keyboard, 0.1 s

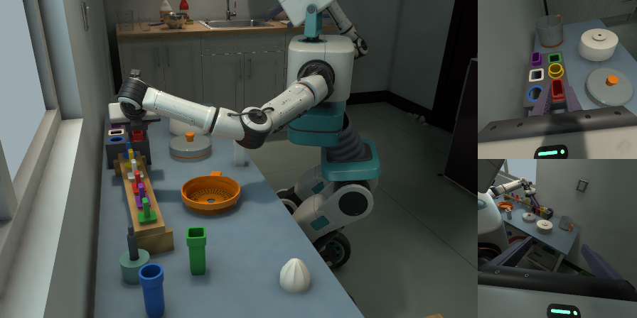R 162 208 1768, -75 42 -51, -60 -11 79, 128. L -304 445 1141, -20 65 73, 96 0 26, 29. Base. Camera 546, 0 43 90, 100 0 0

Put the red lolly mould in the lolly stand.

L> s1 z10
